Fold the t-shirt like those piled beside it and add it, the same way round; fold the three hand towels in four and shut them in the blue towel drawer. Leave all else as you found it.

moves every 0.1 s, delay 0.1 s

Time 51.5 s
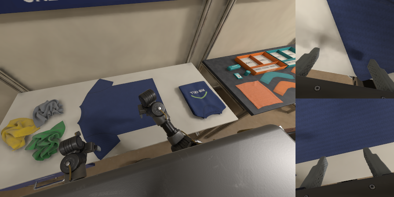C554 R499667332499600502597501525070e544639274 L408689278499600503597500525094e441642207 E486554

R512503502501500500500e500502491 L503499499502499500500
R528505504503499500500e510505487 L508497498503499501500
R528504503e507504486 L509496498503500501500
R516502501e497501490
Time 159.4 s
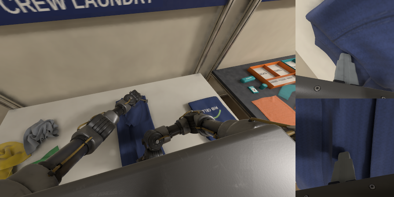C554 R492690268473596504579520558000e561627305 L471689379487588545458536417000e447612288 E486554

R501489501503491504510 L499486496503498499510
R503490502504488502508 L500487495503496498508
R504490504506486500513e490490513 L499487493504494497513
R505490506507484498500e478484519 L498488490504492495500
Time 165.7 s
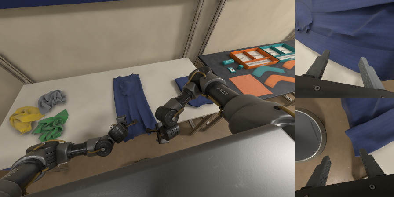C554 R513673302478595520483476595059e562587338 L463669324497577564517563424059e395622263 E486554

L547495492505511489500e526528463
L544492492507510488500e529528456
L538490493509508488500e531527451
L531490494510506489500e533524446
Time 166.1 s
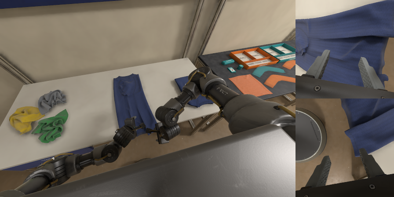C554 R513673302478595520483476595059e562587338 L481668321518572567516565426059e405633248 E486554

L521491495511503491500e534520443
L511492495511501493500e536515439
L500495493511498495500e536511437
L490499491511495498500e536505435
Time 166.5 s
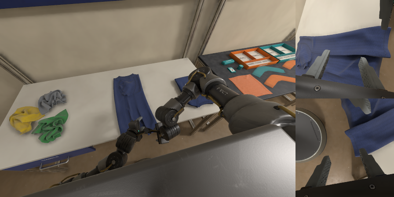C554 R513673302478595520483476595059e562587338 L490664319530560574520572434059e419641227 E486554

L480504488510493501500e536500436
L473508484509492503500e536494437
L468512480508491506500e533490440
L464515475506491508500e531486444
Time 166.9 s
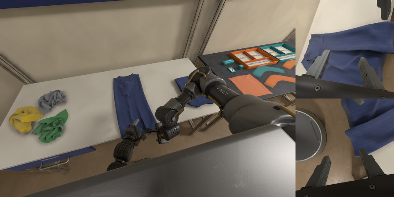C554 R513673302478595520483476595059e562587338 L484665315524550583525580445059e432642203 E486554

L463516472504491509500e529484450
L464516470503491510500e526482455
L466515470502492510500e524482461
L470513471501493510500e520482467
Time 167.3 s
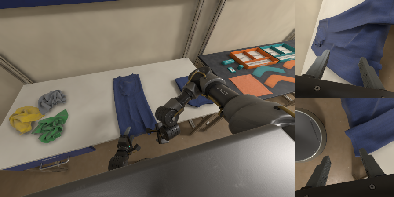C554 R513673302478595520483476595059e562587338 L470671305509546588521586453059e443636183 E486554

L474511473500494509500e517484473
L480508478499495507500e513487480
L485506484499497505500e510491486
L491503491500498503500
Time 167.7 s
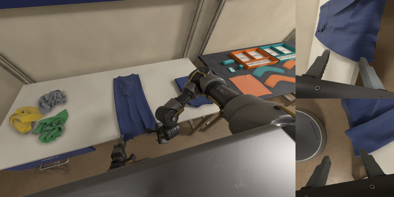C554 R513673302478595520483476595059e562587338 L460676294496546589514588455059e449630172 E486554

hold
hold
hold
hold
R499501498
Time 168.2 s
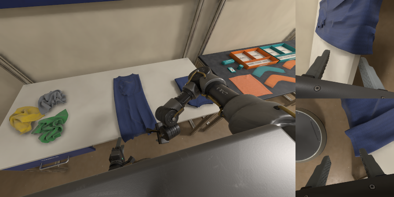C554 R513673302478595520483476595059e562587338 L457676292493546589513588455059e451628170 E486554

R498502494498500500500
R496503488496499501500
R493504482494499502500e510513493
R491506475492499503500e512519490
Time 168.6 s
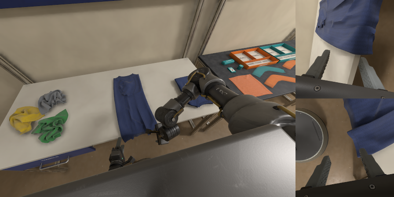C554 R512674299477596517482479596059e563589337 L457676292494546589513588455059e451628170 E486554

R489506469490498504500e514522487
R486506464488498505500e516525485
R483504461487498506500e518528481
R480502459486498507500e520531477
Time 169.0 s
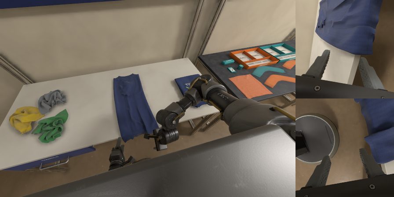C554 R508676289473596506481489598059e567596333 L457676292493546589513588455059e451628170 E486554

R478500458485498509500e523532474
R476498458485498511500e526534470
R475495461485499513500e530534465
R474491466486500515500e532532461
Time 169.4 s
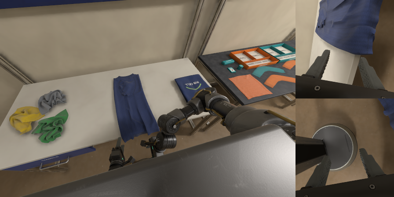C554 R500677273463592486479506598059e575608324 L457676292494546589513588455059e451628170 E486554

R473488471488501517500e533531457
R472486479490501519500e533529453
R471484487493503521500e532527449
R471481498497505523500e532524446
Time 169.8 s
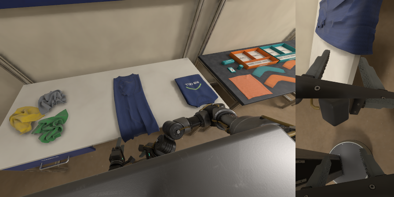C554 R489673261445579472476518596059e586620308 L457676292494546589513588455059e451628170 E486554

R471479509502507524500e528522444
R471478521508508526500e524520440
R474479531514510525500e518518440
R480480538519512522500e513515440
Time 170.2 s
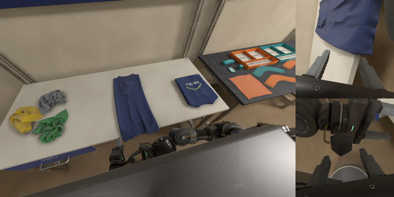C554 R478665263422558477479510597059e596629288 L457676292494546589513588455059e451628170 E486554

R486482543523514518500e507514440
R494486546526514513500e502511441
R501491546528515508500e498509442
R509496546528516503500e496507443
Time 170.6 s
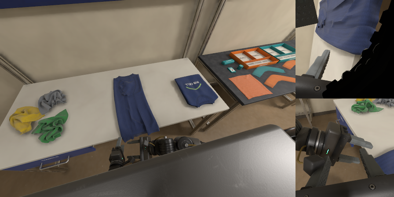C554 R472658279408539504495479598059e599634266 L457676292494546589513588455059e451628170 E486554

R517502543527517498500e493505445
R525507541526517494500e492502446
R531511537525517490500e492499448
R536514532522516487500e491497451
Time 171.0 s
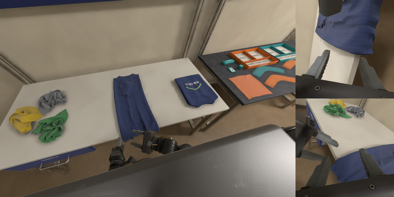C554 R478658295412533536513446583059e598636246 L457676292494546589513588455059e451628170 E486554

R541517527519515484500e491495453
R545519522517514481500e491493456
R546520517514513481500e492492460
R547520512512512480500e492491463
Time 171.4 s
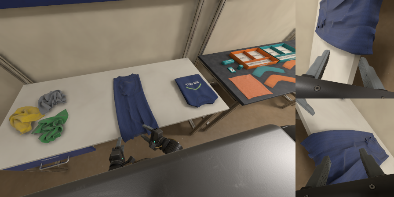C554 R493664306428535560514423562059e595634229 L457676292494546589513588455059e451628170 E486554

R545519507510510481500e493491467
R541517503508508482500e493491471
R537515501506507484500e494492475
R532512500504506486500e494493480
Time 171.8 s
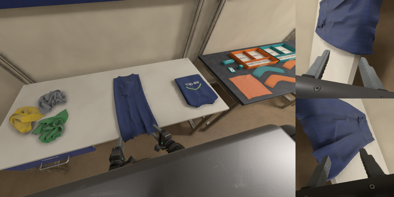C554 R510672310447542574500413549059e593631217 L457676292494546589513588455059e451628170 E486554

R526510499503504488500e496494484
R519507499502503491500e497496489
R512505499501502495500e498497493
hold
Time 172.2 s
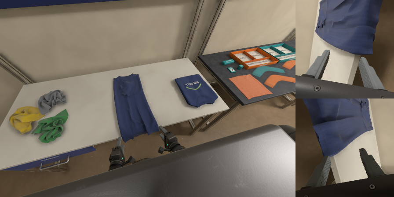C554 R521676310458546579489412545059e592628210 L457676292494546589513588455059e451628170 E486554

hold
hold
R500501498501500500503 L501502499500500501503
R500504497502501500506 L502504497502500501505
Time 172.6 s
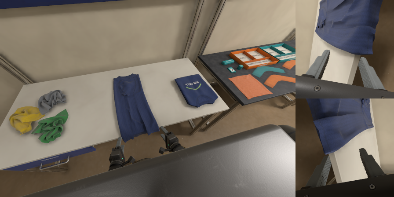C554 R522677309460546579488412545059e592628209 L457677292493546589513588455059e451628170 E486554

R500508495504502500500 L504507495504499502500
R499511494506502501505 L506511494506498502507
R499516493508503501500 L508516493507497503500
R499519493510503501505 L508519492509496504505
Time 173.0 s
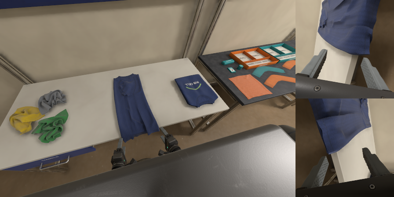C554 R522680308461541583489409540070e590628208 L459680290491541591511591460070e452628170 E486554

R498520494511504501500 L508520494510496505500
R498520495512504502500 L507521496511496505500
R497521497512503502500 L505522499511497504500
R497522500512502502500 L504523501512498504500
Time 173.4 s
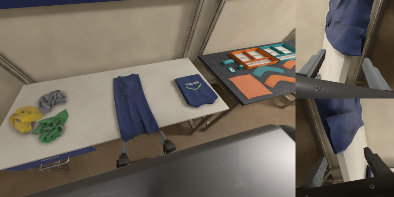C554 R522688305465527590493404526075e583630207 L462688288484527595507596474075e456629173 E486554

R496522503512501503500 L503523504512499503500
R496521505512500503503 L502522506512500503503
R495516506511500503500 L501517508510500503500
R495509506509500502500 L501510509509500503500
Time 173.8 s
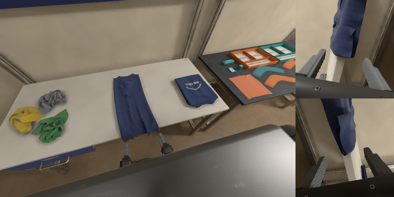C554 R520696306465510593497401510076e574634213 L463696289482510598503599490075e458634184 E486554

R494504509 L501504511
R494501512 L500501512
R493500517 L499500515e495505512
R492500518500500500500 L498500518e493506514
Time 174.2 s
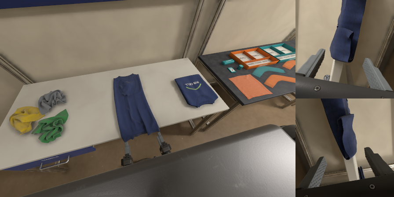C554 R518698310465504594499400504078e569637219 L463698293482504598501600496078e460636193 E486554

R492500519 L497500518e493506515
R493500516 L497500516
R496500512 L498500511
R498500507 L499500507
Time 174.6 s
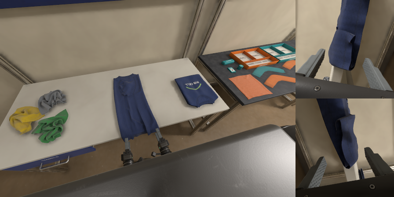C554 R515697317465504594499400503078e567639223 L462698300482504598501600496078e457638198 E486554

R499500503
hold
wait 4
L500500499
hold
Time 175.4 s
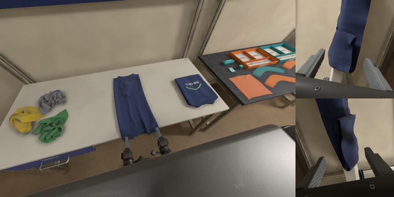C554 R515698318465504594499400504078e566640225 L462698301482504598501600496078e457639199 E486554

hold
hold
R500499501 L499500503
L498499506
R500499501 L498498508
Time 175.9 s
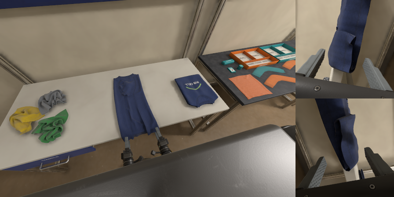C554 R515697318465504594499400504078e566640225 L462698302482504598501600496078e457639199 E486554

R499499501 L498498507
L499499505
hold
hold
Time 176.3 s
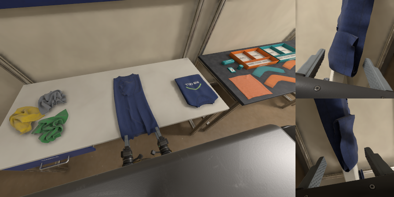C554 R514697319465504594499400504078e566640225 L461698304482504598501600496078e457639201 E486554

hold
R500499500500500500489 L500499499500500500489
R500498500500500500480 L500499499500500500480
L500499499
R501498499500500500480 L500498499501500500489
